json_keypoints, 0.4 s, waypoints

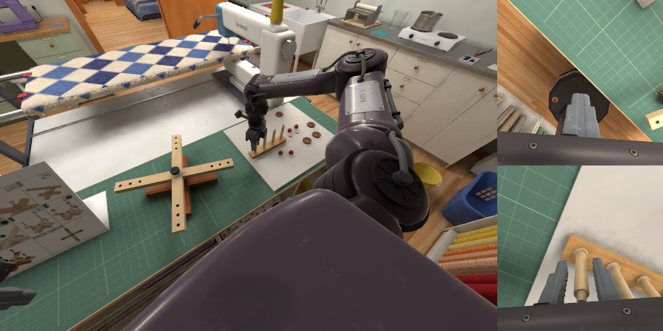R 471 -444 77, 0 0 -100, 35 -94 0, 30. L 385 264 262, 0 0 -100, 50 -86 0, 0. Base. Head -44 54. Camera 108 -51 656, 42 -41 -81, -69 -72 0
{"right": {"points": [470.7, -443.8, 197.2, 462.2, -420.7, 77.1, 479.7, -467.9, 77.3]}, "left": {"points": [384.3, 264.1, 382.5, 389.6, 255.7, 262.5, 379.5, 272.9, 262.5]}, "base": [0.0, 0.0, 0.000], "head": [-0.764, 0.943]}

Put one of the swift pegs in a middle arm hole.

{"right": {"points": [470.6, -444.0, 196.3, 467.1, -434.9, 76.3, 474.2, -453.9, 76.3]}, "left": {"points": [384.2, 264.1, 382.7, 389.6, 255.7, 262.7, 379.5, 272.9, 262.7]}}
